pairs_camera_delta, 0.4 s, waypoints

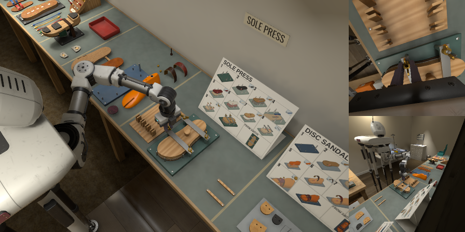R -28 53 1337, 1 59 81, 80 -49 35, 17. Base. Camera 2043, -1 -59 -80

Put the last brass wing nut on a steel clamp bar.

position x=+0 y=+4 z=+5 grip=-16 | base forward=+0 left=+0 turn_left=+0.0
